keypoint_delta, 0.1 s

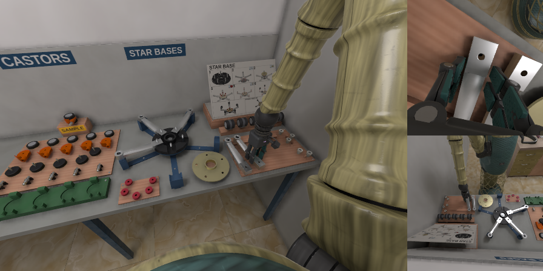R 241 591 520, 0 100 0, -88 0 -47, 44. Base. Head -24 42. Camera 624, 0 66 75, 100 0 0

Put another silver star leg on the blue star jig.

R499500500479499490522499512 B500500500 E501500
